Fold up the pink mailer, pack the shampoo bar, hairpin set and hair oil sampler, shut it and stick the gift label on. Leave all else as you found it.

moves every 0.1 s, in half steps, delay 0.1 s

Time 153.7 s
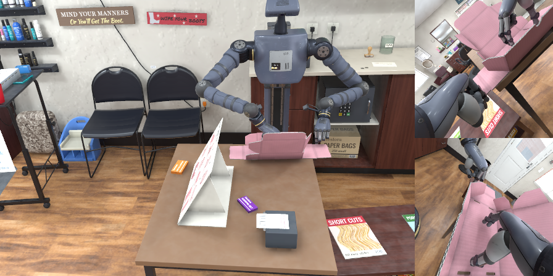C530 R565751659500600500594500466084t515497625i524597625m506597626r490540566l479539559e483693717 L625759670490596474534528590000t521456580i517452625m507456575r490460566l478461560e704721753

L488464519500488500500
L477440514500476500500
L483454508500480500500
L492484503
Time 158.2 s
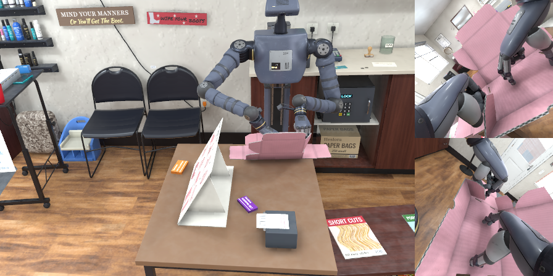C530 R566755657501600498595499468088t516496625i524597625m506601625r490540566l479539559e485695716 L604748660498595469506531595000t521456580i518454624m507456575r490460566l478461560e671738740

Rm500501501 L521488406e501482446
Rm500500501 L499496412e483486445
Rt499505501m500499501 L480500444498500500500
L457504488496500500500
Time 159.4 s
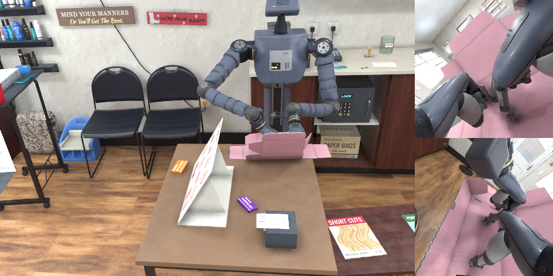C530 R566755657501600498595498468088t516495624i524597625m506600625r490540566l479539559e485695716 L588750642498591459506541591000t521456580i517452625m507456575r490460566l478461560e657736726

Rt498509501m501493501 L572478521510500499500i500499500e551500523
Rm500492501 L592480497512500501500e569486505
Rm501491501 L588486479512506499500
Rt498509501m501490501 L563490490510520497500i500498501
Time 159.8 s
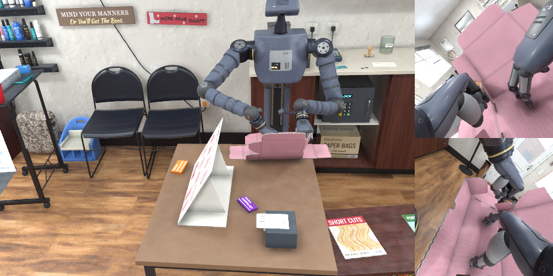C530 R566755657501600498595499468088t516495624i524597625m506601625r490540566l479539559e485695716 L604746643497594466506534594000t521456580i518454624m507456575r490460566l478461560e671734729

Rt497510502 L543490508508532497500i500498501
Rm500489502 L538490514508534497500
Rt497511502 L536490515508534497500
Rm501489502 L536490515508536497500
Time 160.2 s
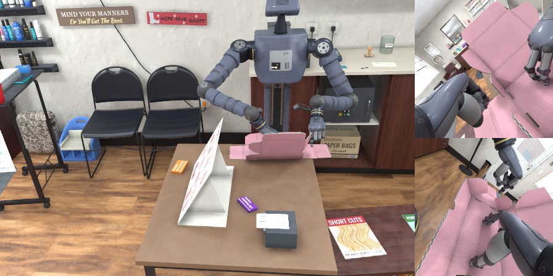C530 R566755657501600498595499468088t515495624i524597625m506599625r490540566l479539559e485695716 L614744646493596472529529591000t521456580i518452625m507456575r490460566l478461560e688726729

Rt497511501 L536490515508536497500
Rt497511501m501489501 L536490515508534497500
L533490513508530499500
Rt498511501m500488501 L527492509506526499500
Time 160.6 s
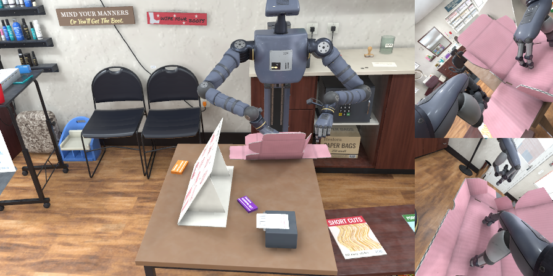C530 R566755657501600498595498468086t515496624i524597625m506598625r490540566l479539559e485695716 L622741650489597480552523582000t521456580i518452625m507456575r490460566l478461560e703714729

L517496504504518500500
L506500501504508500500
L500502498
hold
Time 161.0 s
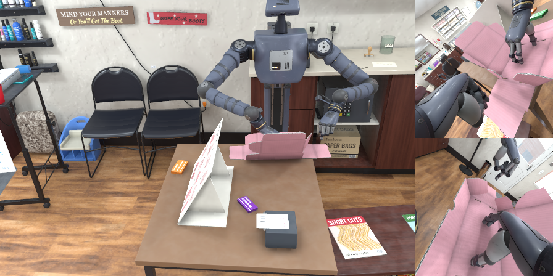C530 R566755657501600498595499468084t514498624i524597625m506597625r490540566l479539559e485695716 L626740652487598483561521576000t521456580i518452625m507456575r490460566l478461560e706709729

hold
Rt500508501
Rt500507501
L496502496
Rt501506501
hold
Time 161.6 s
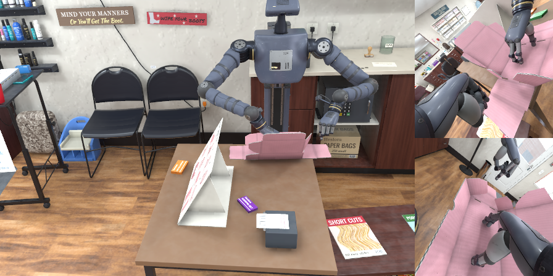C530 R567755657501600498595499468082t514499625i524597625m506596625r490540566l479539559e485695716 L625740652487598484561521576000t521456580i518452625m507456575r490460566l478461560e706709729

Rt501505501m500492500
hold
R490528505504500502500t502505501
Rt502504501 Lt500500507i499492502m499501503
Rt502504500m500494501 L498502498t498506526i499475505m499500518
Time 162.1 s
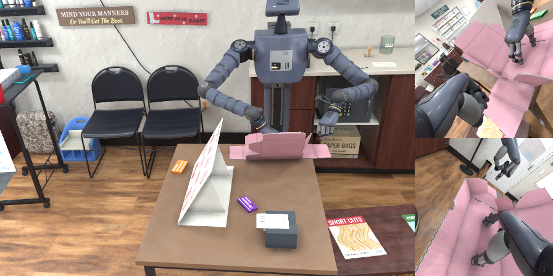C530 R567755657500600499595499468081t514499625i524597625m506595625r490540566l479539559e485695715 L625740651487598484561521577000t521456582i518451625m506456575r490460566l478461560e706710729

Rt502503500 Lt496528542i501455503m498480540
Rm500495501 Lt495551535i503452499m500446545l501500500
Rt503502500 Lt496547518i505469497m501446530
Rt503502501m500496501 Lt498530502i505487498
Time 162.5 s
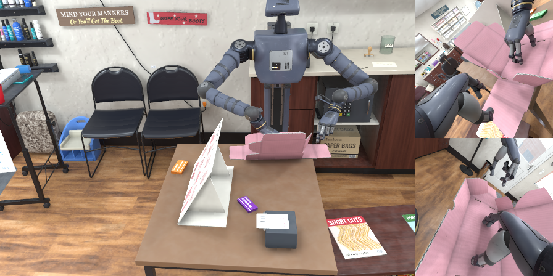C530 R566755657501600499595499468082t514499624i524597625m506595625r490540566l479539559e485695716 L625740652487598484561521577077t516500626i520403627m505413625r490460566l478461560e706710729

Lt499512498i504491498m501483500
Rt503501501 Lm500490500
Rm500497502 Lt500503499
Rt504500500 L500502496500502500500t500498501i500501500m500502500
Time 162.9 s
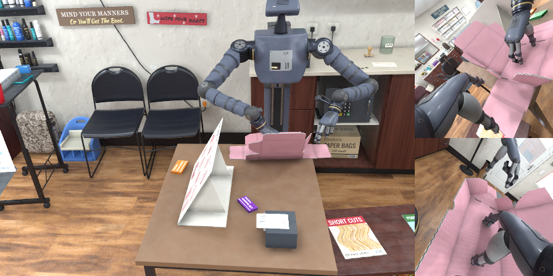C530 R566755657500600499595499468081t514499625i524597625m506595625r490540566l479539559e485695715 L625740652487598484561521576096t515511623i524396625m506394626r490460566l479461560e706710729

Rm500498502 L502504498500512502500t500489501i500510500m500511499
Rt504499500m500498501 L504508498498524504500t500487501i500511500m500511500
Rm500499501 L508510495497532506500t500488500m500512500
Rt504498500 L510510495497534508500t500493500i500509499m500512500
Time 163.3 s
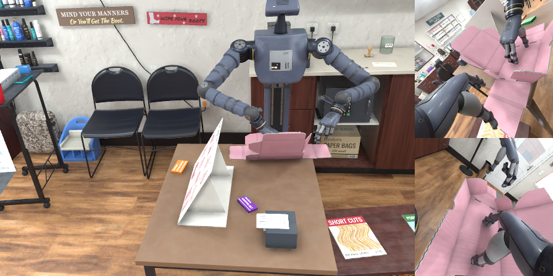C530 R566755657501600498595499468081t514499625i524597625m507595626r490540566l479539559e485695716 L626741652482597485572524565078t515500626i523408625m506406625r490460566l479461560e709706729

Rt504498500 L510510495497532508500i500512500m500512500
Rm500500501 L508508495497532508500t500497498i500512500m500511500
Rt504497500 L508510497499534508500t500490500i500505500m500505500
Rm499501501 L508510495499534506500t500498500m500501500
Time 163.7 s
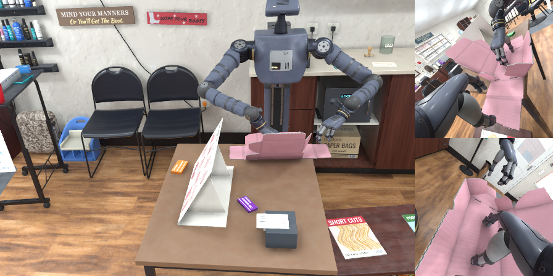C530 R566755657501600498595499468081t514499625i524597625m507595626r490540566l479539559e485695716 L628743651472595488584530545058t515493624i523420625m506420625r490460566l479461560e710703728

Rt505496500 L506510495497534506500t500488500i500507500m500506499r500499499l500500499
Rm499502500 L506510495497534508500t500497500i500502500m500502500r500499500l501500500
Rt505495499 L506512495497534508500t500496500
Rm499503500 L508514495497534508500t500499500r500500501
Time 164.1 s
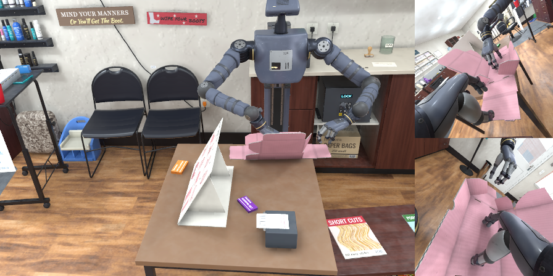C530 R567755657500600499595499468081t514499625i524597625m506595625r490540566l479539559e485695715 L629745651464593494591536522048t515486625i523423625m506422625r490459566l479461560e706707725

Rt505494499 L508516495497534508500
Rt505495499 L506520495497532508500
Rm499504501 L506540495497526510500
L506562495499520512500
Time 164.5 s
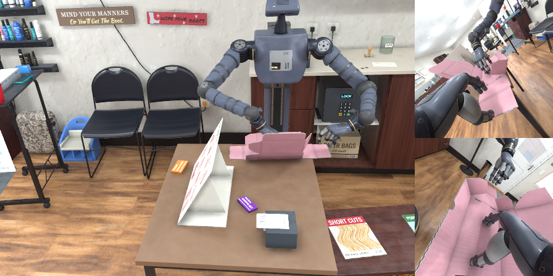C530 R566755657501600499595499468085t516496624i524597625m506596624r490540566l479539559e485695716 L631750651456590501590544499048t515485625i523422625m506422625r490460566l479461560e699711720

L488550499501512508500
Rt502498500m500503502 L460520500
Rm500504502 L462494500e495500492
Rt501500500 L486478499
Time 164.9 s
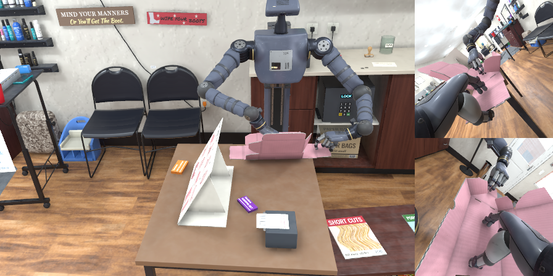C530 R566755657501600498595498468087t517494624i524597625m506596625r490540566l479539559e485695716 L626755652453588503588547494050t515487625i523422625m506422625r490460566l479461560e694714718

L500474498
Rt500501500 L500474496500500500500t500496500
L494466497500500502500
Rt499501501m500504502 L490458497500500504500
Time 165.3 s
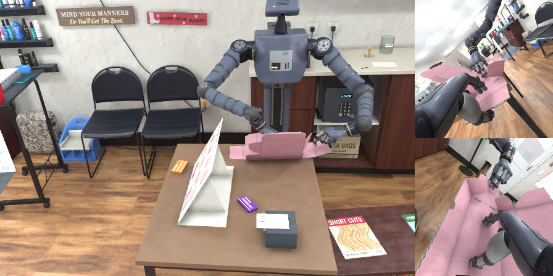C530 R566755657501600498595498468086t517495624i524597625m506596625r490540566l479539559e485695716 L625748652453588503588547494048t515485625i523422625m506422625r490460566l479461560e696712718

Rt499501501 L482448498
Rt498502501 L472440499
Rt498502500m500505501 L458436500
L442434500500500498500t500498499e495480474
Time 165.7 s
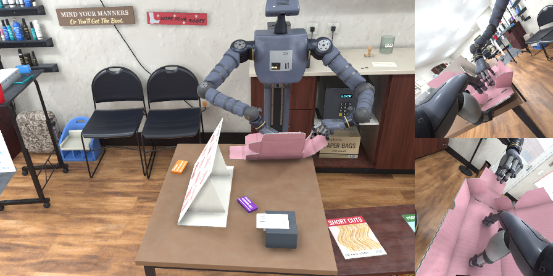C530 R566755657502600498595498468086t517495625i524597625m506596626r490540566l479539559e484695716 L619735652452588503587548494048t515485625i523422625m506422625r490460566l479461560e696710716

L428442501500500496500
Rt497502500 L418452500501500494500
L410468501502500496500
Rt497503500 L404482503500500496500
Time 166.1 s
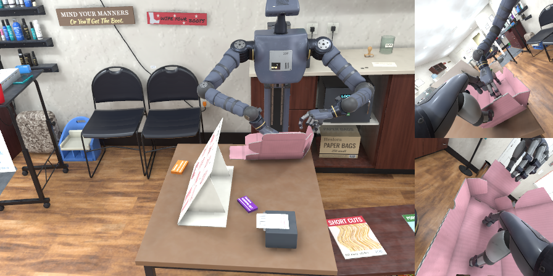C530 R566755657502600498595498467086t517496624i524597625m506597626r490540566l479539559e484695716 L602724653455589503589545494048t515484624i523422625m506422625r490460566l479461560e691707708

L408498503500500496500
Rt496503500m500504500 L416510502500500496500t500499500
R496528502 L434518500
L456516498t500498501
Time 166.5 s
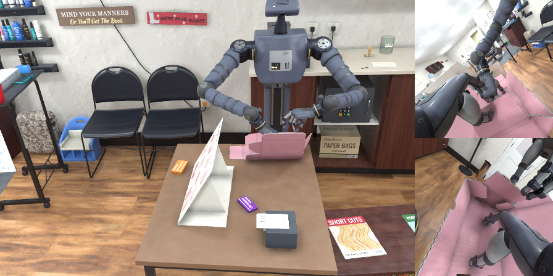C530 R566755657501600499594498467086t516496624i524597625m506597625r490540566l479539559e484695716 L584725655458591503590542494049t515486624i523422625m506422625r490460566l479461560e680709702

Rt496504501m500504501 L476512496
hold
Rt495504501 L518500494
L546492494t500496500e535490513
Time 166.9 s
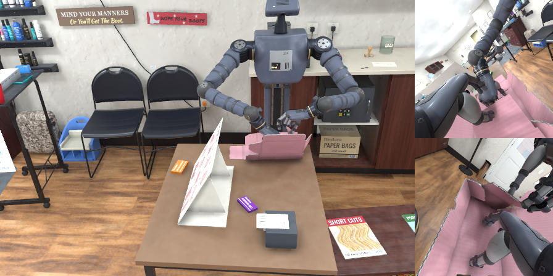C530 R566755657501600499594499467086t516496625i524597625m506597625r490540566l479539559e485695716 L582726655458591502590542494048t515485625i523422625m506422625r490460566l479461560e679709702

Rt495504500 L562488492500500502500e544486516
Rt495504500 L565488492500500504500
L577498490502500504500t499500499
Rt495505500 L595512489502500504500
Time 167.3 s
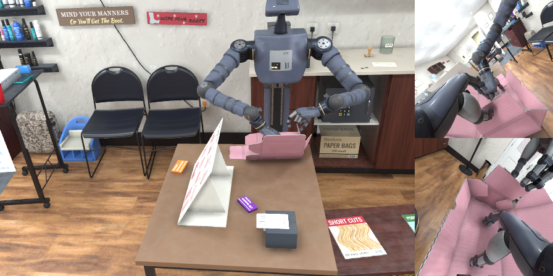C530 R566755657501600499594499467086t516496624i524597625m506597625r490540566l479539559e485695716 L597723654456590502590544494046t515483625i523422625m506422625r490460566l479461560e689707706

L595528489
Rm501503501 L583540490t500502500
L573538491
Rt494505501m501503502 L565530490500500496500
